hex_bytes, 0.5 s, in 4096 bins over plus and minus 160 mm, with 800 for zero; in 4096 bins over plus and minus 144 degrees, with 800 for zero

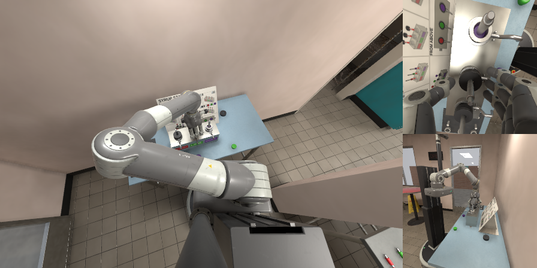R -53 773 428, 0 100 0, 41 0 -91, 65, tips 0 -45 176, 30 44 178, 0 44 178, -30 43 178. Base. Head 0 63. Camera 944, 0 89 45, 100 0 0

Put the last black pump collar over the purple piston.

7FD8085328008008009588008008008007F4804800800800800800800800800800800800
